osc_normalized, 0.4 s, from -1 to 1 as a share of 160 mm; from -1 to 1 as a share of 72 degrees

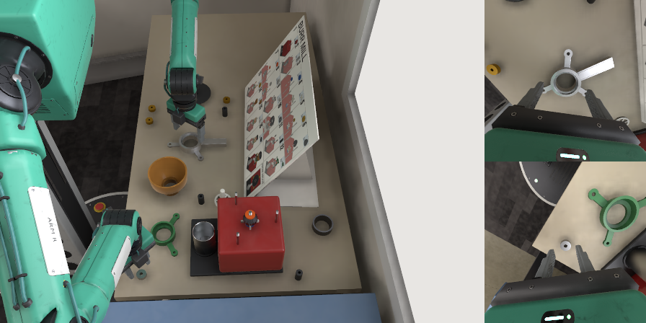R 212 -297 794, 0 -1 -100, 70 71 0, 42. L 326 145 804, -1 -1 -100, 81 -58 0, 86. Base. Camera 457 -802 1887, 2 61 -79, 100 -3 0

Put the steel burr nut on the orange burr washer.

[0.007, 0.002, -0.030, 0.000, 0.000, 0.000, 0.23, 0.000, 0.000, 0.000, 0.000, 0.000, 0.000, -0.56, 0.000, 0.000, 0.000]
